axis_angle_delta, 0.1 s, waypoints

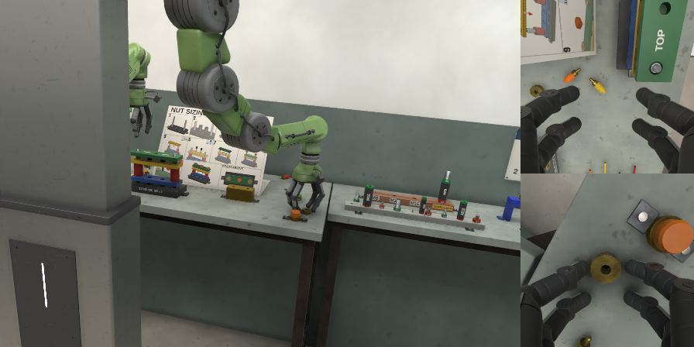R 492 -416 17, 0 0 -100, -58 81 0, 34, tips 19 -24 147, 18 25 146, -18 25 146, -18 -26 147. L 546 201 186, 0 0 -100, -100 1 0, 56, tips 18 36 146, 18 -36 146, -18 -36 146, -18 35 146. Base. Camera -742 -507 499, 94 19 -30, 22 -97 7

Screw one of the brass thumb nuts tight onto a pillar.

right position: 0.0 0.0 0.0; rotation: 0.17 0.98 0.01 0.4; gripper: 1.1; thumb: 0.0 0.7 0.0; index: 0.0 -0.8 0.0; middle: 0.0 -0.8 0.0; ring: 0.0 0.8 0.0
left position: 0.0 0.0 0.0; rotation: -0.18 0.03 0.98 0.6; gripper: 5.6; thumb: 0.0 0.0 0.0; index: 0.0 0.0 0.0; middle: 0.0 0.0 0.0; ring: 0.0 0.0 0.0
base: 0.1 0.0 0.0
